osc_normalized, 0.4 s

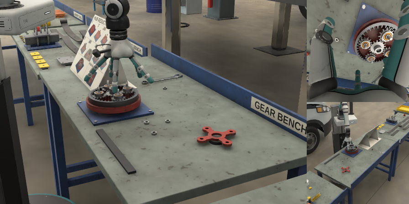R 488 -37 141, 1 0 -100, -2 100 0, 158, tips 0 -90 147, 113 -37 129, 53 72 147, -53 73 147, -112 -37 129. Base. Camera 839 -1331 584, -17 92 -37, 98 17 -2

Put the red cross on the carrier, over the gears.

[0.018, -0.005, -0.009, 0.000, -0.001, 0.000, -1.00, 0.000, 0.000, 0.000, -0.002, 0.001, 0.008, 0.000, 0.000, 0.000, 0.000, 0.000, 0.000, 0.000, 0.000, 0.000, 0.388, -0.098, -0.004]
